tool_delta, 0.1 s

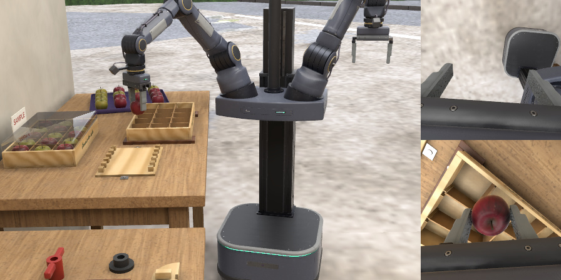R -275 463 1851, 0 100 0, -68 -1 73, 54. L 583 327 1921, 0 100 0, -96 0 27, 110. Base. Camera 578, -1 31 95, 100 3 0

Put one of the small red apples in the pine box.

R521470516501500497493 L500500500
